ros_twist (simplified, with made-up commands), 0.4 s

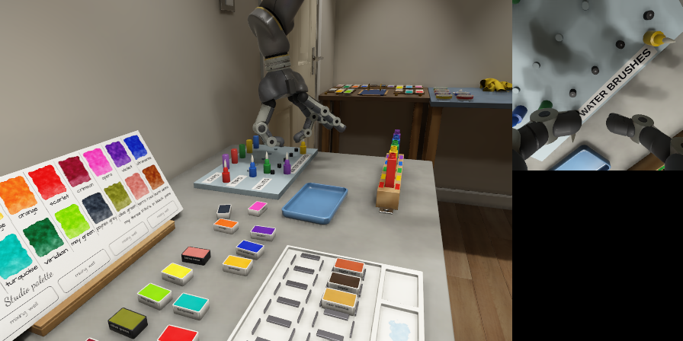R 562 293 75, -12 -11 -99, -15 -98 13, 25, tips 0 -29 158, 30 125 156, 0 19 160, -30 124 157. Base. Camera -135 738 302, 84 -42 -34, -46 -89 -4

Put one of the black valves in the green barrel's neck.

twist: {linear: {x: 0.012, y: 0.061, z: -0.048}, angular: {x: 0.00, y: -0.21, z: -0.25}}
gripper: {position: 0.019}
thumb: {thumb_x: 0.000, thumb_y: 0.005, thumb_z: -0.003}
index: {index_x: 0.000, index_y: -0.003, index_z: 0.003}
middle: {middle_x: 0.000, middle_y: -0.005, middle_z: -0.003}
ring: {ring_x: 0.000, ring_y: 0.000, ring_z: 0.000}
cmd_vel: {linear: {x: 0.000, y: 0.000}, angular: {z: 0.000}}
